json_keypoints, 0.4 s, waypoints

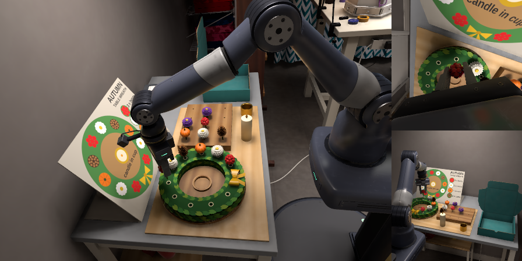R 618 142 121, 0 -1 -100, 61 -79 0, 32. Base. Camera 368 629 695, 21 -74 -64, -98 -17 -12
{"arm": {"points": [618.7, 143.2, 241.4, 602.3, 162.7, 121.4, 633.9, 121.9, 121.5]}, "base": [0.0, 0.0, 0.000]}

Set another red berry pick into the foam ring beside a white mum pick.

{"arm": {"points": [618.2, 143.7, 214.6, 604.6, 159.6, 94.6, 630.6, 126.0, 94.7]}, "base": [0.1, -0.1, 0.000]}
